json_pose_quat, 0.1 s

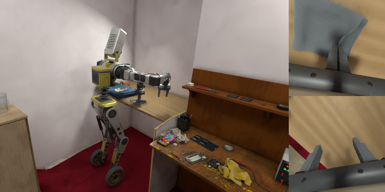R 399 -357 980, 7 16 -98, 91 -41 0, 70. L 322 -98 868, -1 0 -100, 9 -100 0, 2. Base. Camera -772 -1416 1492, 63 71 -32, 76 -65 6
{"right": {"position": [0.399, -0.357, 0.980], "rotation": [0.048, -0.837, -0.540, -0.075], "gripper": 0.070}, "left": {"position": [0.322, -0.098, 0.868], "rotation": [0.000, -0.999, -0.047, 0.003], "gripper": 0.002}, "base": [0.000, 0.000, 0.000]}

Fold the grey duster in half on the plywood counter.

{"left": {"position": [0.321, -0.102, 0.867]}}
